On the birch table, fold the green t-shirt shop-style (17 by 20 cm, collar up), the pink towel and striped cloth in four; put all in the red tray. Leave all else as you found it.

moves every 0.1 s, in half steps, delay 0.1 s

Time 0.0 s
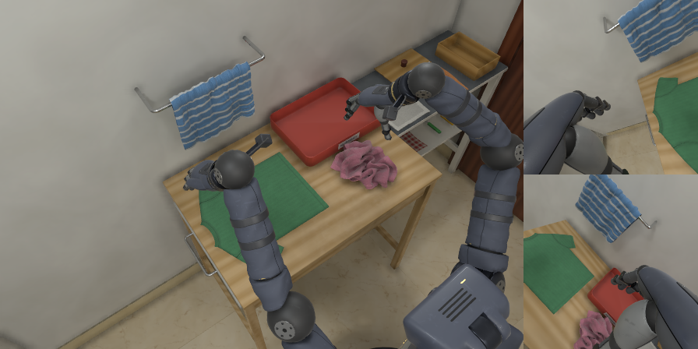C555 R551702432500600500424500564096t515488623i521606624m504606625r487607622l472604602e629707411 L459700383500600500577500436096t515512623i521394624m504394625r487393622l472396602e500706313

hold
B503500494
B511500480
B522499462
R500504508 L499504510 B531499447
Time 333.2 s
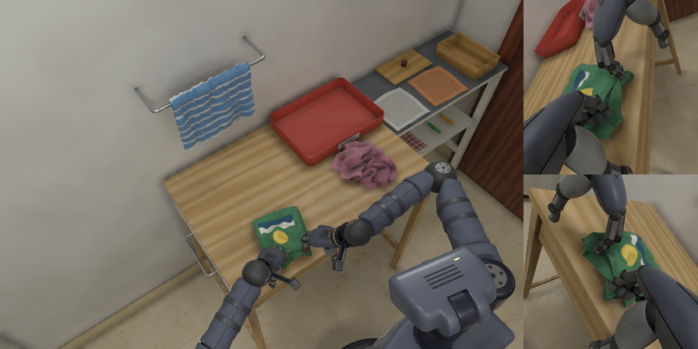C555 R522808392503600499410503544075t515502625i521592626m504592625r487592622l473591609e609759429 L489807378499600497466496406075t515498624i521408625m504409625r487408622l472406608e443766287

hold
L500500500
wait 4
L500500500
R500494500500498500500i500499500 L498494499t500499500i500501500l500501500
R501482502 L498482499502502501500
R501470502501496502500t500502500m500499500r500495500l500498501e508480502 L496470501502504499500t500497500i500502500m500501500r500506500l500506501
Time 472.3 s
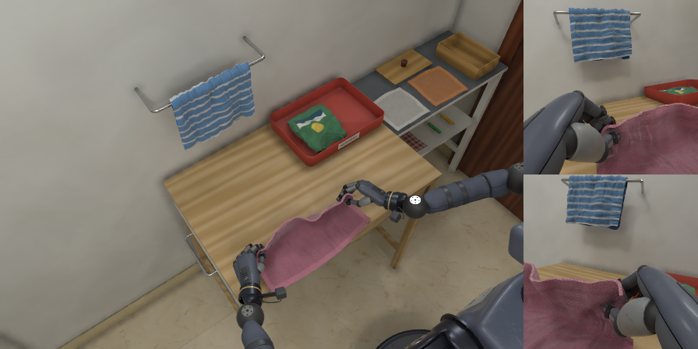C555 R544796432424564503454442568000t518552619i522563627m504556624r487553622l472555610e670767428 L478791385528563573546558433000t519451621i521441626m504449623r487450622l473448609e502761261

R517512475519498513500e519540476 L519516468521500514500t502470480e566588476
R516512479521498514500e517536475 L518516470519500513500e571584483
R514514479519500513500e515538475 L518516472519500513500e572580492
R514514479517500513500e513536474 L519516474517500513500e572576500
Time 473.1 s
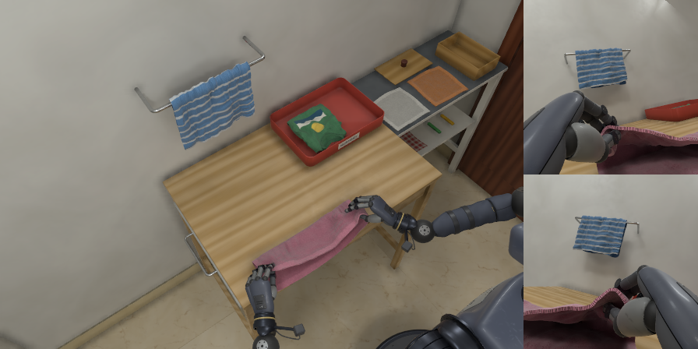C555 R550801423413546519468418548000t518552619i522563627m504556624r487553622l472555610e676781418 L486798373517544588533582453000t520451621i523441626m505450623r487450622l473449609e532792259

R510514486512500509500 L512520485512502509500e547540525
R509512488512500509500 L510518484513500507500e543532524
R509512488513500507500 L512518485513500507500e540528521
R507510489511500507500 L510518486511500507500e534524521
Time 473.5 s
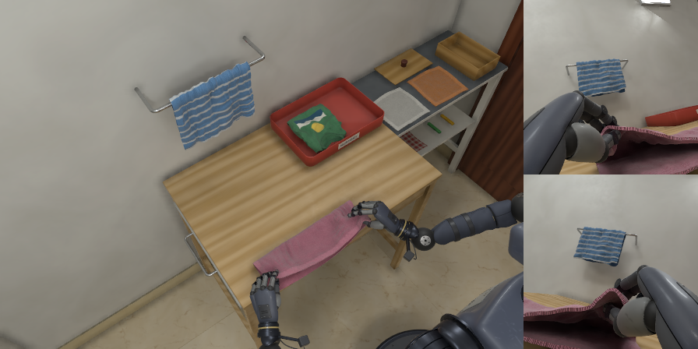C555 R551803421411539522472413541000t518552619i522563627m504556624r487553622l472555610e676784415 L488802370515538591528587459000t520451621i523441626m505450623r487450622l473449609e541799264

R506512491509500506500 L509516490509500506500e529520522
R504512491509500506500 L506516491509500506500e524516521
R504510491509500506500 L506516491509500506500
R506510491507500506500 L507514489507500504500
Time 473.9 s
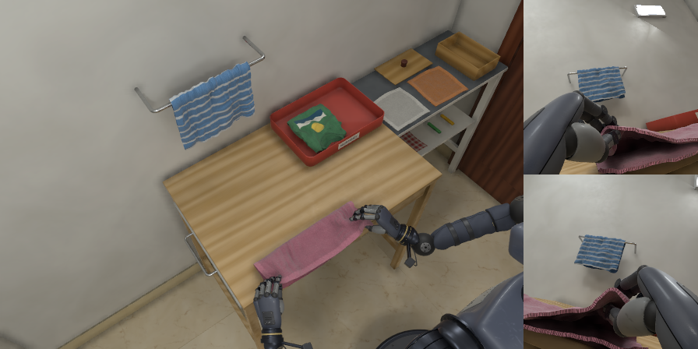C555 R553806419409533525477409535000t518552619i522563627m504556624r487553622l472555610e675785414 L489805368513532594524591466000t520451621i523441626m505450623r487450622l473449609e547803268

R506508491507500504500 L506514491507502504500
R503506495505500503500 L506510493
hold
L500500500
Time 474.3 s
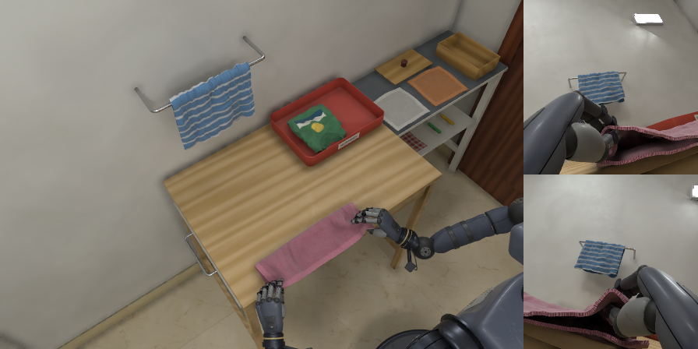C555 R553807418408530526478408532000t518552619i522562627m504556624r487553622l472555610e675786413 L490807367514530595522592468000t520451621i523441626m505450623r487450622l473449609e548804269

hold
L500500500
hold
L500502500
R499500504 L497504503
R497502505 L497506505
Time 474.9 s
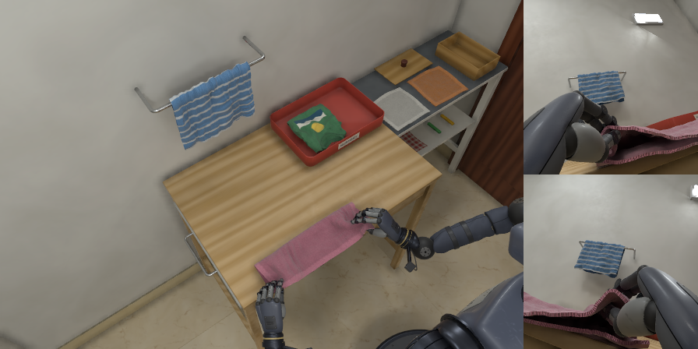C555 R553807419408530526478408532000t518552619i522562627m504556624r487553622l472555610e675786413 L490807368514530594522592468000t520451621i523441626m505450623r487450622l473449609e548804269

R497502505 L497506505
Rt502525484i497471488 L497504503t501472482i497525488m500506497l500499500
R499496502t500511493i498480492m500497498r500503500l500503500 L499500502t498485492i497517493m500500499r500496500l499495500
R499494502t498490503i498493497m500504501r500508500l499508500 L500498500t496506501i499504498m500492502r500492500l499493500
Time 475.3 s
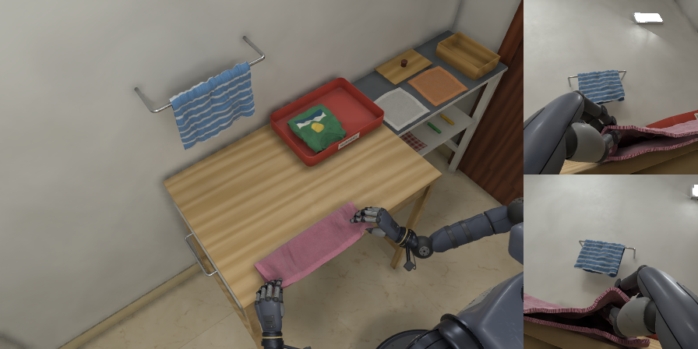C555 R553807419408530526478408532000t518552619i522563627m504556624r487553622l472555610e674786413 L489808368514530594522592468000t519451621i521441626m504450623r487449622l472447609e548804270

R501492502t497478505i499501498m500509501r501508499l500510500 L500496500t496520503i500495499m500486502r500490500l499487500
R504494501t497477506i498500499m500507502r500508500l500507500 L497496497t495519504i500499499m500488503r500492500l499492500
R508496502t498476503i499506499m500508501r500508500l501507500 L495496495t496522503i499493499m500486502r500490500l500492500
R513498505t499490500i500505500l500505500 L492496492t499509501i500495500m500494501r500493500l501494500
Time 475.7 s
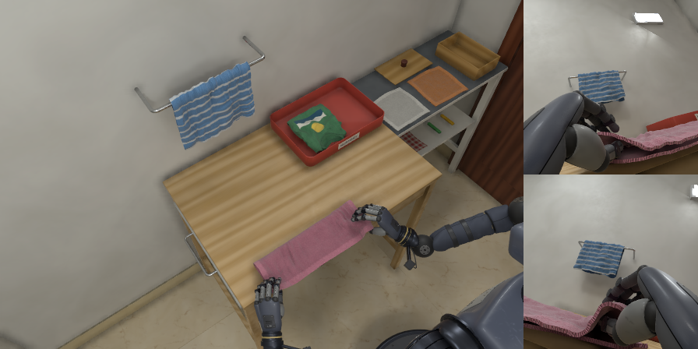C555 R553806420408530526478408532020t515529625i521563625m504564625r487563622l472565610e675786414 L489807368514530594522592468018t515470624i521438625m504436625r487438622l471436609e547804270

R521498508t500497500i500504500r500504500l500505500 L488498489i500495500m500496500r500494500l501494500
R527500507t500501500i500503501m500502500r500503500l500503500 L484500483t501500500i500497501m500499500r500497500l501496500
R533500507 L481500478i500498500r500498500e497500503
R538500506t500499500i500502500m500502500r500502500l500502500 L482500475t500501500i500498500m500498500r500498500l500498500e500502506
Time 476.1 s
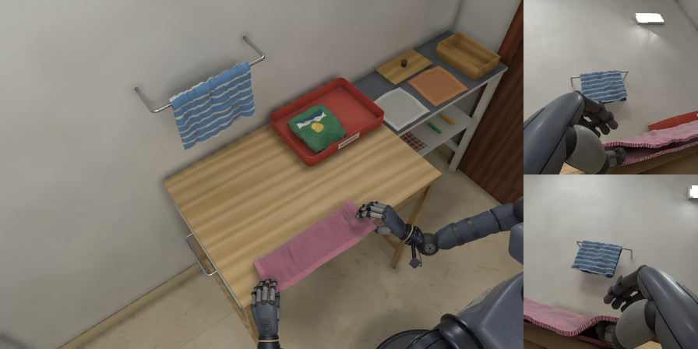C555 R559806421408531526478408532028t515525624i521568626m504568625r487568622l473570610e680784414 L485807364514530594522592468027t515474625i521432626m504432626r487432622l472430609e546804270

R542500505 L482502473
R546500506t500498500i500502500m500502500r500502500l500502500 L484500467t500502500i500498500m500498500r500498500l500498500
R548498504 L487498463l500498500
R549496503t500497500i500503500m500502500r500503500l500503500 L494498461t500503500i500498500m500498500r500497500l500497500
